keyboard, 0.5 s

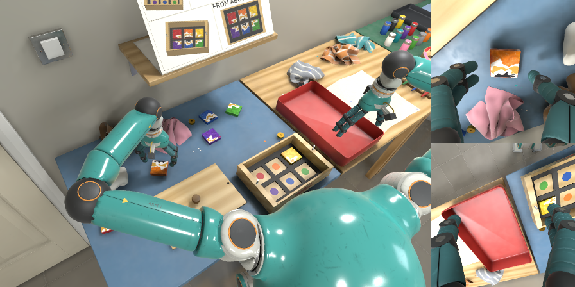R 480 666 617, 0 100 0, -97 0 -26, 126, tips 0 -75 146, 12 74 147, -12 74 147. L -165 805 571, 0 100 -1, -100 0 4, 75, tips 0 47 146, 12 -45 147, -12 -46 147. Base. Camera 862, 3 78 63, 100 -3 0

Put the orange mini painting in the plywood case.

L> a3 f8
